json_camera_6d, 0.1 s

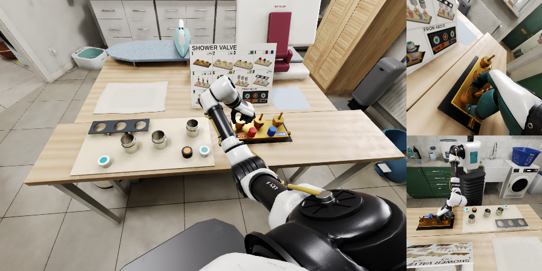R 167 -66 784, -2 62 78, 99 -11 12, 38, tips 14 20 124, 25 73 125, 6 73 125, -10 43 56, -22 42 51. Base. Camera 630, 2 -63 -78
{"arm": {"position": [0.167, -0.066, 0.784], "rotation": [-0.166, -0.773, 0.612, 0.986, -0.115, 0.122], "gripper": 0.038, "thumb": [0.014, 0.020, 0.124], "index": [0.025, 0.073, 0.125], "middle": [0.006, 0.073, 0.125], "ring": [-0.010, 0.043, 0.056], "little": [-0.022, 0.042, 0.051]}, "base": [0.000, 0.000, 0.000]}

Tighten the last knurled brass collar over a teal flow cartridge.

{"arm": {"position": [0.168, -0.067, 0.784], "rotation": [-0.118, -0.776, 0.619, 0.993, -0.081, 0.088], "gripper": 0.042, "thumb": [0.015, 0.017, 0.124], "index": [0.025, 0.076, 0.125], "middle": [0.007, 0.076, 0.125], "ring": [-0.010, 0.042, 0.056], "little": [-0.021, 0.041, 0.052]}, "base": [0.000, 0.000, 0.001]}
